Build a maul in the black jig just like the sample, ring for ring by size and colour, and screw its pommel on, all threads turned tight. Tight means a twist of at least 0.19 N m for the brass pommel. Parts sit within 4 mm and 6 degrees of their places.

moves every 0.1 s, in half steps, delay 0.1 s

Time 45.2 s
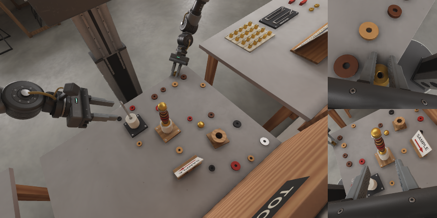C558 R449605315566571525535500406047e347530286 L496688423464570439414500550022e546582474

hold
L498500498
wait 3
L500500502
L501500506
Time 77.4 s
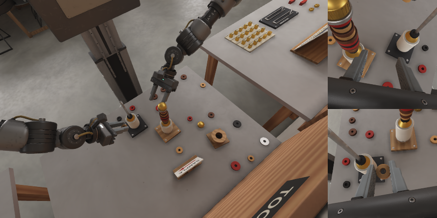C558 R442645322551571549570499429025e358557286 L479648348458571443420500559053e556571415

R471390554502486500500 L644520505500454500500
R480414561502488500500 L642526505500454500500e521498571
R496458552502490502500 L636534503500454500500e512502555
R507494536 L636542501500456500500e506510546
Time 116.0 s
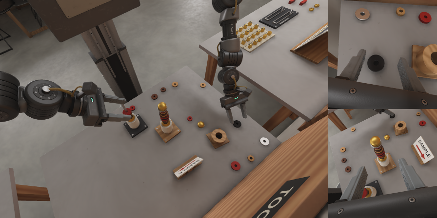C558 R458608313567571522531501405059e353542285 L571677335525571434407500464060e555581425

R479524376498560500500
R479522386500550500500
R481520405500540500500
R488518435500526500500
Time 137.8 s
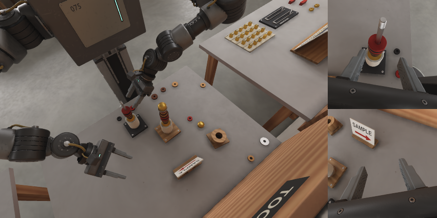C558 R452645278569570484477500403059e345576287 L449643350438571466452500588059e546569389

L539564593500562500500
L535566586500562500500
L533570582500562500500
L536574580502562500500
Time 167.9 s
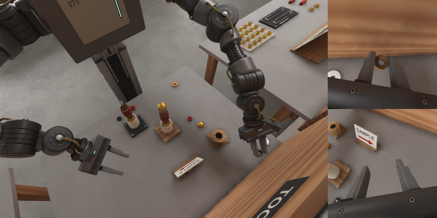C558 R452635279569571484477500403047e345567286 L578664292525571434407500464026e544588392

R500466502e500466500 L500466500e500466502
R500466500e500466500 L502466500e498466500
R500476500e502472500 L500476502e493474497
Re502484500 Le493488497
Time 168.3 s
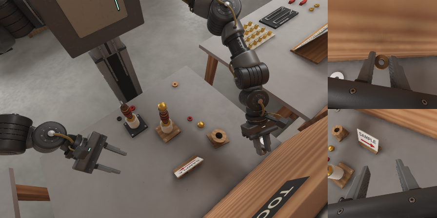C558 R452628279569571484477500403047e345560286 L578657292525571434407500464026e544581392

hold
hold
hold
hold
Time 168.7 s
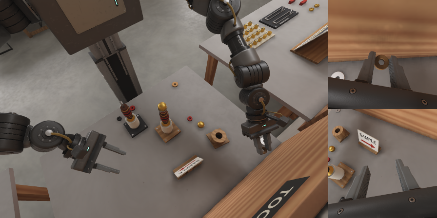C558 R453628279569571484477500403047e345558286 L578656292525571434407500464026e543580391

R493504517500498500500 L486486497500504500500
R483514537500492500500 L467474492500508500500
R468532569500484500500 L433456487500516500500
R458548594500476500500 L403444486500526500500
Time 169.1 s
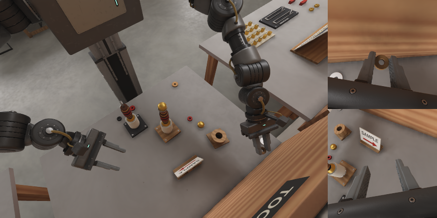C558 R451629282569571486480500402047e343559287 L575654291523571433406500467026e544577392

R450558611500468500500 L382436488500532500500
R447562616500462500500e460534519 L375436495500536500500
R447564616500460498500e468536520 L371440502500540500500
R449566617500458498500e476536518 L368442508500544502500
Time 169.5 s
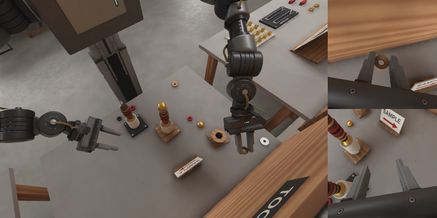C558 R441640304570571500501500400047e335566291 L553642288509571430401501487026e549568395

R449568617502458500500e483542517 L364448517500548502500
R448568614500458500500e491542515 L365452525500550500500
R448572612500458500500 L367456534502550500500
R449574608500460500500 L366458542502550502500e499464494
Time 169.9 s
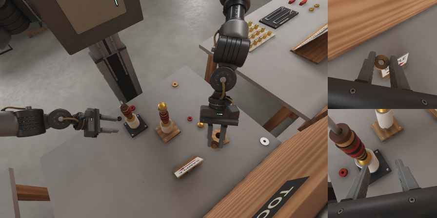C558 R430654328567571521530500405047e331575294 L525630292486570430402501520026e552560397

R452580601500464500500 L366464550502550502500e497468493
R457578589500470500500 L369470557500550500500
R470566561500480500500 L372476565500550500500
R483548533502488500500 L374478574500550502500
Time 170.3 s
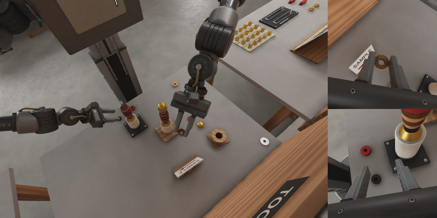C558 R420670349560571538554500416047e333586297 L498623301463571440415501552026e552554396

R494524511 L381486581502548502500e494484489
R497508504500498502500 L384492586502546500500e489484484
L389498591500542500500e487492483
L394504596500540500500
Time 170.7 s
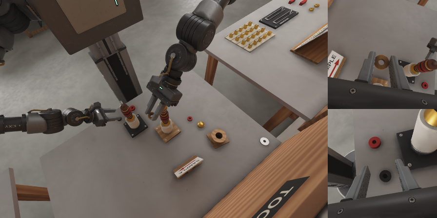C558 R418677354557571542559500419047e335590298 L472619318445571455437500578026e550550393

L400512597502536500500
L409520591502530500500
L433522565500522502500
L456518537500514502500
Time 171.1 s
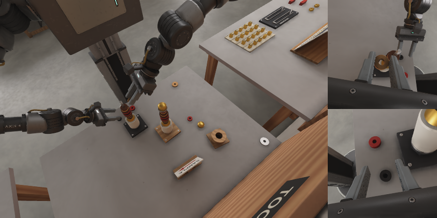C558 R418677354557571542559500419047e335590298 L451622337436571471459500591026e546552389

L481512515
hold
L500500500
hold
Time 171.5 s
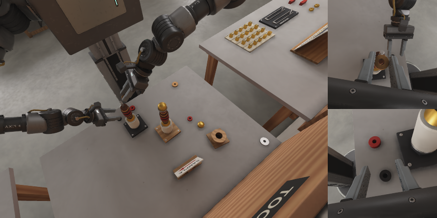C558 R418677353557571542559500419047e335590298 L446625342434570475465500594026e544556387

L500500500
hold
L496500497
L487500495
L477502492
R500500500 L474504489e476498477
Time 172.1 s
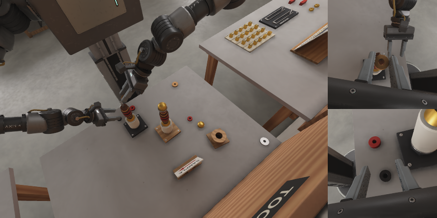C558 R418677354557571542559500419047e335590298 L444625342434570475464500593026e543556386

L477506492
L487506493
L494508499
L498508500
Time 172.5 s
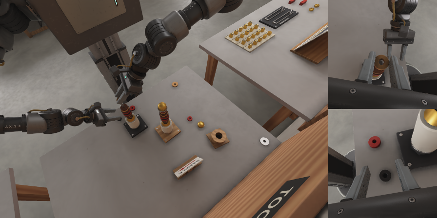C558 R418677353557571542559500419047e335590298 L440626340434571475464500593026e540556383

L500512502
L500512500
L500510500
hold
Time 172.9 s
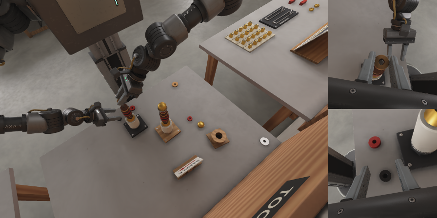C558 R418677353557571542559500419047e335590298 L440628340434570475464500593026e539558383

hold
hold
R500508502 L500506500
R498520502 L500516500
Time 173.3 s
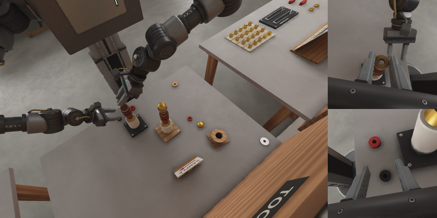C558 R418677353557571542559500419047e335590298 L440629340434570475464500593026e539559382

R498538502 L500532500
R500548502 L500542500
R500542502 L500536500
R500528502500500500460 L502522500500500500515
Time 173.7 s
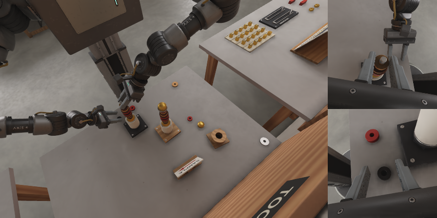C558 R418685354557571542559500419047e337594300 L440636340434570475464500593026e539563383

R500514500498500498460 L500510502
R500504500498500500460
R500500500500500500467
hold
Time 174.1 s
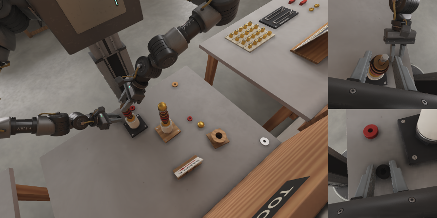C558 R418688354557571541559500419026e337596301 L440638340434570475464500593041e538566383

hold
R500496500 L502498500500500500518
R500482500500498500500 L511486504
R500460498500496500500 L527472509
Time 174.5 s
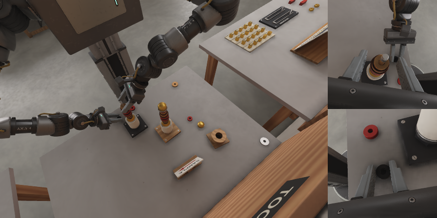C558 R418687354557571542559500419026e337596301 L440637340434570475464500593059e538566383

R506424491500488500500e499448473 L554448516500494500500
R511394484500482500500e503424462 L578432519500486500500
R519376475500476500500 L603428514500476500500
R522374468500472502500 L619436504500470500500
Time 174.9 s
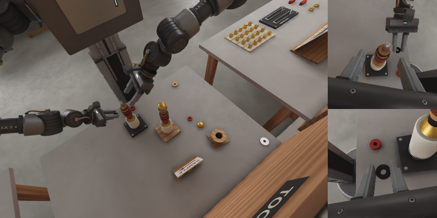C558 R419670351554571547566499425026e337586296 L452626343436571470458500591059e547558390

R528374461502468502500 L627450494500464500500
R531378455502468500500 L631464484500462500500e550464591
R536380452500468500500 L637478477500458500500e542470587
R542384451500470500500 L637488473500456500500
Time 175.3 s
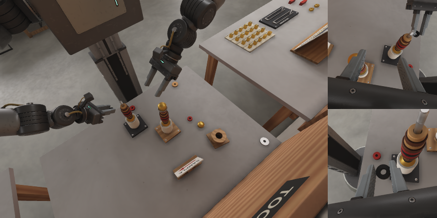C558 R425644343542571557581499441026e341568289 L480616341446570454436500577059e561548410

R553394455502472502500 L638498471500454500500
R562408463502476500500e573432481 L641506468500452498500
R553452488500484500500 L639514465500450500500
R535492511500492500500 L637520465500450500500
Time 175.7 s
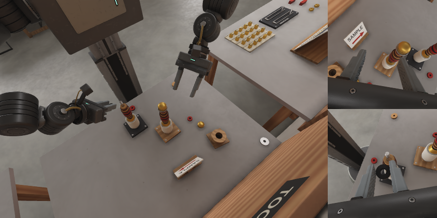C558 R436624334531571564590500457026e354552284 L509616335464571439414500551059e567547425

R515508515 L637528465500448500500
L633532464500448498500e503516505
L631538464500450498500e501516494
L629542463500450498500e499520485
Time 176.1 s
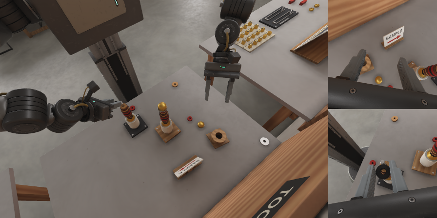C558 R439625336529571564591500459026e360551283 L538622328489571430401500516059e568551431

L629550465500450500500
L627554465498452500500
L622562468500454498500
R500500500 L620568468500456498500
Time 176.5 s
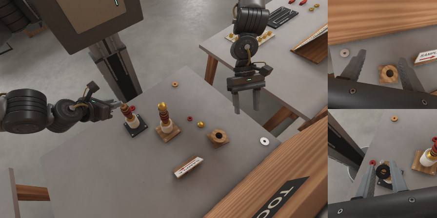C558 R439625336529571564591500458026e360551283 L565633321513571430402499481059e567557427

L614572469500458498500
L610578470500460498500
L595584471498466500500
L580586476498470500500
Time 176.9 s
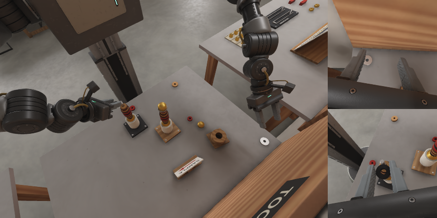C558 R439625336529571564591500458026e360551283 L589648315533571438412500453059e562568415

L552572485500478498500
L522548492500488498500
L505524497
L498508498
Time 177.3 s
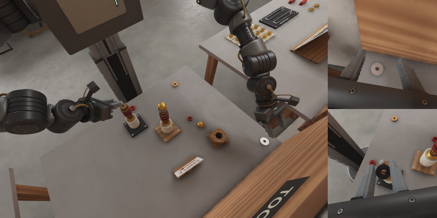C558 R439625336529571564591500459026e360551283 L599661312541571443419500442059e552580404

hold
hold
L498500500500498500500
hold
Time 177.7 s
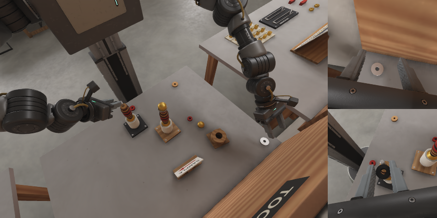C558 R439625336529571564591500459026e360551283 L599662312541571443419500442059e551581403

R501500504
R505500515
R510502522
R511504527
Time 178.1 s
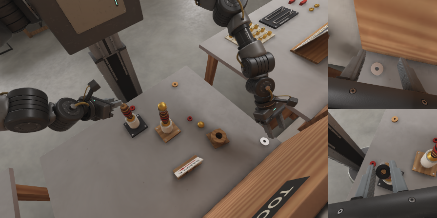C558 R440625338529571564591500459026e360551283 L599662312542571443419500441059e551581403

R508504522
R506506513
R503508507
R502510502
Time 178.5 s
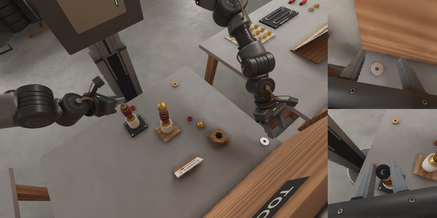C558 R442626342529571564591500459026e363553283 L599662312542571443419500441059e551581403

R500510500
R500512500
R500510502
hold
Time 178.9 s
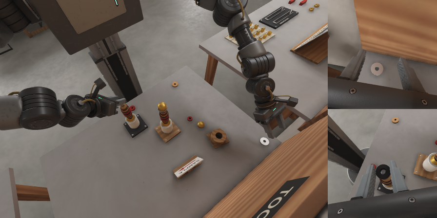C558 R442628342529571565591500459026e364554283 L599662312542571443419500441059e551581403

hold
hold
R500512500
R500526500
R498534500
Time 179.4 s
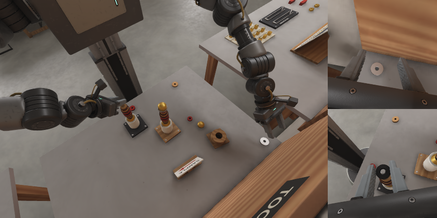C558 R442630342529571564591500459026e364555283 L599662312542571443419500441059e551581403

R498532498500500500515
R500520500
hold
hold
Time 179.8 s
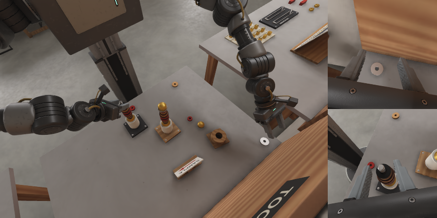C558 R442636342529570565591500459041e365559283 L599662312542571443419500441059e551581403

R500496498498500500512
R496488489
R488478479500500500500
R462472473502502500500
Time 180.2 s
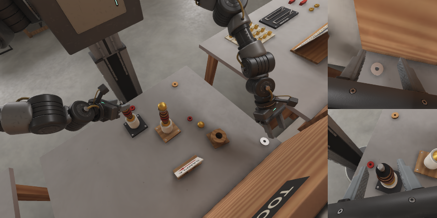C558 R441634341529571564591500459053e365558283 L599662312542571443419500441059e551581403

R438478472500508500500
R412508493500514500500e397500517
R400544522500520500500e391524526
R411574548500526500500e402550532
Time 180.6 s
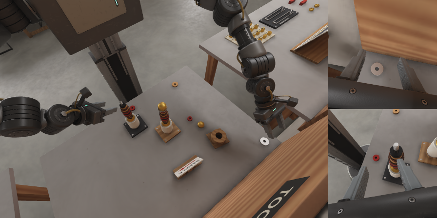C558 R427633337534571562588500452053e350556285 L599662312542571443419500441059e551581403

R437588565500528500500e431566532
R475596577500530500500e473580523
R509598581500530500500
R540596579500530500500
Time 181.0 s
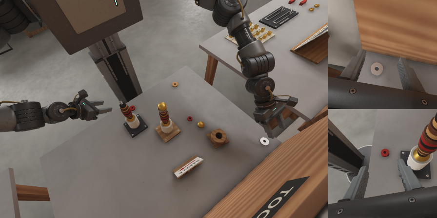C558 R417652351546571554576500435053e335568291 L599661312542571443419500441059e551581403

R559590574500528500500
R569582564500524500500
R568572552500520500500
R551556534500514500500
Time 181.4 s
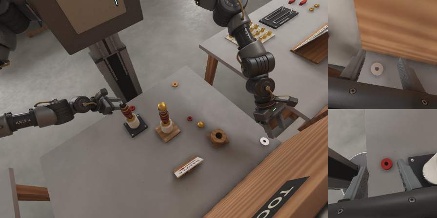C558 R429670366555571545563500422053e345592295 L599662312542571443419500441059e551581403

R529538518498508500500
R515518505498504498500e515518507
R506506501
hold
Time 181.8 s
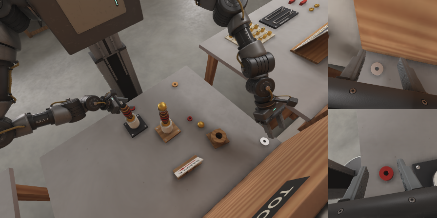C558 R434677370557571541558500419053e352602300 L599662312542571443419500441059e551581403

hold
R502508500
R504520503
R504538503
R504548503
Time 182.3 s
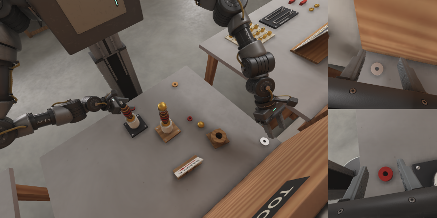C558 R435679370558571541559500419053e353603300 L599662312542571443419500441059e551581403

R502542502
R502528500500500500460
R500516500500500500460
R500506500500500500460
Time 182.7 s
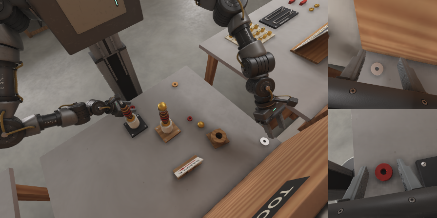C558 R435687370557571541559500419052e354608303 L599662312542571443419500441059e551581403

R500500500500500500463
hold
hold
R498496500
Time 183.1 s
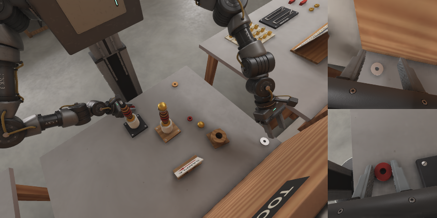C558 R435688370557570542559500419032e354608303 L599662312542571443419500441059e551581403

R494484497500498500500
R489468492500494500500
R472444478500488500500
R456420465500482500500e465418457
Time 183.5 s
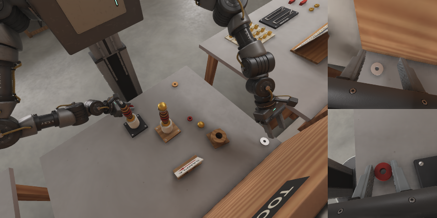C558 R433683369556570543561500421032e353606302 L599662312542571443419500441059e551581403

R444404453500476500500e458394453
R443396444500472500500
R449392437502468502500
R459388437502466502500
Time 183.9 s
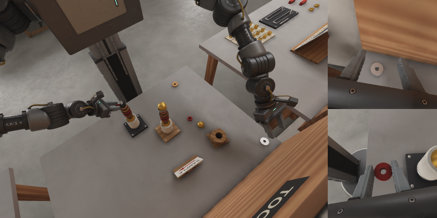C558 R422663358548571552574499432032e344586293 L599662312542571443419500441059e551581403

R474386436502464502500
R490384437500464500500e504392480
R510382439500464500500
R527382442502464500500
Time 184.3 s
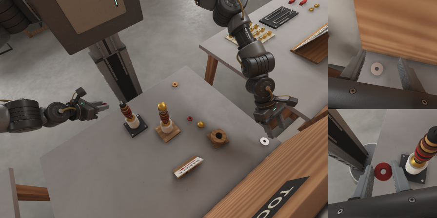C558 R418639345534571562588499452032e340563288 L599662312542571443419500441059e551581403

R546388450502466502500
R565396457500468502500
R581408471500472500500
R583428483500478500500
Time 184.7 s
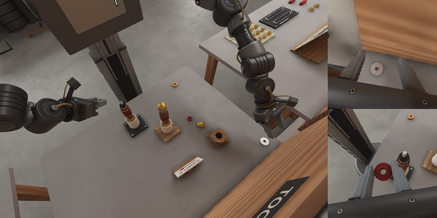C558 R428617335518571568597500474032e352546285 L599662312542571443419500441059e551581403

R565460500500484500500
R541484510
R519498510
R504500503500500498500
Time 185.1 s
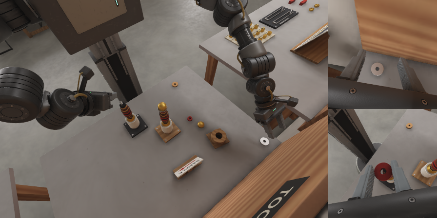C558 R440609335511571569599500484032e369539284 L599662312542571443419500441059e551581403

hold
hold
hold
R500510500e504502501 L500510500e500506498
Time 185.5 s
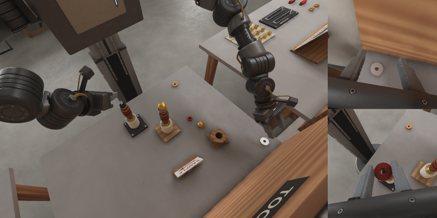C558 R440609335512571570599500484032e369539284 L599662312542571443419500441059e551581403

R500526500e504518501 L500526500e500522498
R500542500e504538501 L500542500e498540498
R500550500e502548498 L502550500e496548497
R500552500e502548498 L500552500e494548497
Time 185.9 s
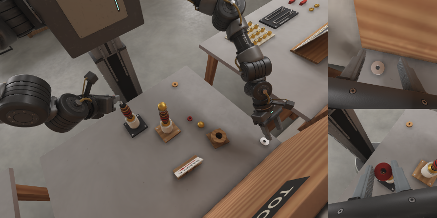C558 R440616335512571570599500484032e370543284 L599668312542571443419500441059e551585403

R500546500e502544500 L500544500e498544500
R500534500e500538500 L500532500e506536503
R500518500e498526502 L500518500e507522505
hold
